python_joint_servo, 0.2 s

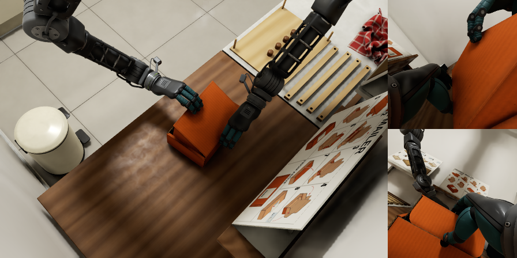R joints -29 31 -58 75 41 67 -26, 142 -109 112, 70 36 -62, 58 21 78, 50, tips 15 14 125, 21 79 126, 4 79 126, -13 78 121. L joints 24 25 -97 74 -117 -15 151, 278 -54 53, 15 -40 -90, -33 84 -43, 45, tips 16 -17 125, 21 -77 125, 4 -77 126, -12 -78 121. Torso joints 642. Base. Camera 580 -443 1079, -34 27 -90, 53 84 5
right.servo_j([-0.502, 0.543, -1.005, 1.313, 0.718, 1.172, -0.453])
right.gripper.move(0.050)
right.move_thumb(0.015, 0.014, 0.125)
right.move_index(0.021, 0.079, 0.126)
right.move_middle(0.004, 0.079, 0.126)
right.move_ring(-0.013, 0.078, 0.121)
left.servo_j([0.417, 0.437, -1.695, 1.287, -2.051, -0.261, 2.631])
left.gripper.move(0.045)
left.move_thumb(0.016, -0.017, 0.125)
left.move_index(0.021, -0.077, 0.125)
left.move_middle(0.004, -0.077, 0.126)
left.move_ring(-0.012, -0.078, 0.121)
torso.move(0.642)
base.move(0.000, 0.000, 0.000)

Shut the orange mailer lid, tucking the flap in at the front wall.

right.servo_j([-0.525, 0.551, -0.997, 1.319, 0.743, 1.127, -0.467])
right.gripper.move(0.057)
right.move_thumb(0.015, 0.009, 0.124)
right.move_index(0.021, 0.082, 0.125)
right.move_middle(0.004, 0.083, 0.125)
right.move_ring(-0.012, 0.082, 0.121)
left.servo_j([0.416, 0.437, -1.696, 1.288, -2.051, -0.260, 2.629])
